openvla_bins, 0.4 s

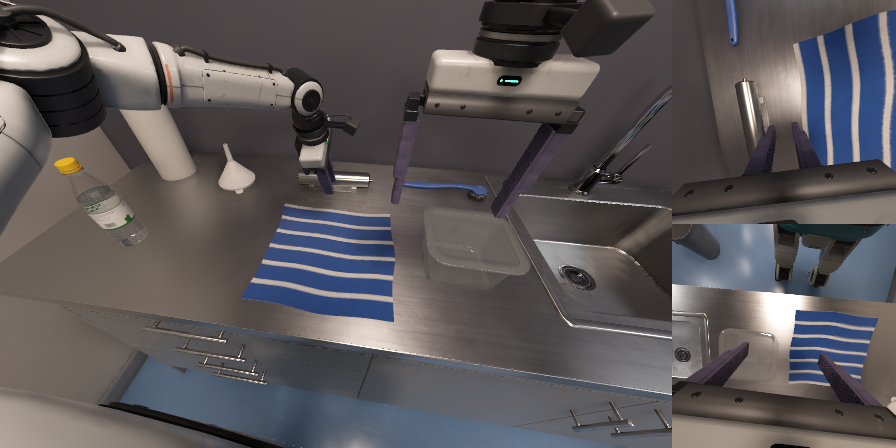R 156 -35 327, 0 71 71, -98 -15 15, 128. L -17 -108 625, 17 46 87, -11 89 -44, 30. Base. Camera 1350, 0 -71 -71

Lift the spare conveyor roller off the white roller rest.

128 128 128 128 128 128 255 128 89 161 141 127 125 152 128 128 128
